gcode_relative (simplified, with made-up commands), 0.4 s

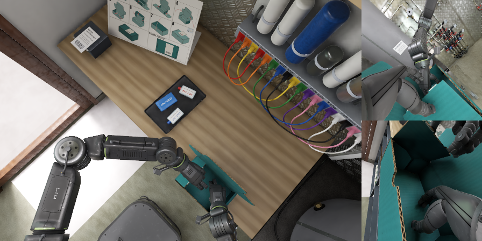R 536 -25 16, 5 0 -100, 72 69 4, 37, tips 12 14 104, 20 64 105, 6 64 105, -8 34 55, -18 33 50. L 518 61 134, 8 -28 -96, -2 96 -28, 57, tips 13 -5 105, 20 -75 106, 5 -75 105, -8 -34 55, -18 -33 50. Base. Camera 492 118 1059, 16 15 -98, 70 -72 0

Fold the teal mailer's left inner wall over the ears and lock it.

T1 G91 G1 X0.1 Y-0.4 Z0.0 A0.0 B0.0 C0.0 S35.7
T1 M100 (thumb) 0.2 0.4 1.3
T2 G91 G1 X0.5 Y-5.2 Z-30.4 A1.4 B0.2 C-1.4 S56.1
T2 M100 (thumb) -0.3 1.0 0.0
